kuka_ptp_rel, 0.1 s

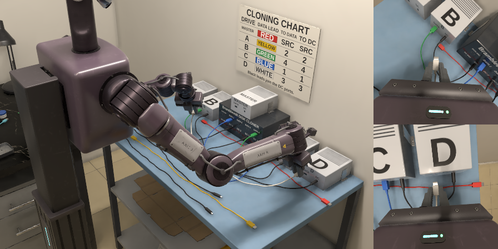R joints 35 25 -4 61 -60 -61 56, 649 -350 56, 35 -1 -94, -3 -100 -1, 15. L joints 21 19 -31 99 -14 -92 83, 573 168 106, 44 27 -86, 63 -77 7, 15. Torso joints 792. Base. Camera -398 -1091 995, 51 69 -52, 80 -60 -1

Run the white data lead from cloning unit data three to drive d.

R: PTP_REL {A1 0.45, A2 0.07, A3 -0.84, A4 -1.39, A5 1.21, A6 0.95, A7 -1.38}
R: GRIP(0.0)
L: PTP_REL {A1 2.51, A2 -3.18, A3 -0.98, A4 -3.36, A5 -1.09, A6 -0.12, A7 -2.25}
L: GRIP(0.0)
